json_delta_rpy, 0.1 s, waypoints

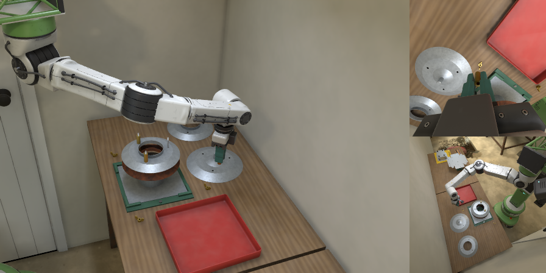R 793 -337 156, -1 1 -100, -85 -53 0, 13. Base. Camera 5 -1142 1044, 54 61 -58, 78 -63 6

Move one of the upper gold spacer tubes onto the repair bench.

{"arm": {"position": {"x": 4.1, "y": -11.5, "z": -28.5}, "rotation": {"roll": -0.5, "pitch": -0.4, "yaw": 0.1}, "grip": 0.10}, "base": {"forward": -0.6, "left": 0.1, "turn_left": 0.0}}
